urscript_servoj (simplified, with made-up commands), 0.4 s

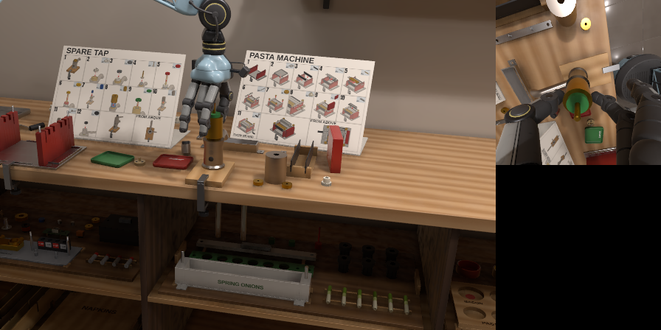R joints -1 56 -60 90 52 65 126, 666 -421 155, 0 0 -100, -96 28 0, 47, tips 0 -37 176, 30 94 176, 0 33 179, -30 95 176. Torso joints 557. Camera -794 -851 600, 91 21 -35, 23 -97 3
servoj([-0.0251, 0.9777, -1.0433, 1.5637, 0.9074, 1.1399, 2.1961])
rq_move(177)
set_thumb([0.000, -0.037, 0.176])
set_index([0.030, 0.094, 0.176])
set_middle([0.000, 0.033, 0.179])
set_ring([-0.030, 0.095, 0.176])
set_torso([0.557])

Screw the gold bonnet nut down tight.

servoj([0.0049, 0.9401, -0.9782, 1.5632, 0.8483, 1.1042, 1.9069])
rq_move(162)
set_thumb([0.000, -0.042, 0.175])
set_index([0.030, 0.101, 0.173])
set_middle([0.000, 0.040, 0.178])
set_ring([-0.030, 0.102, 0.173])
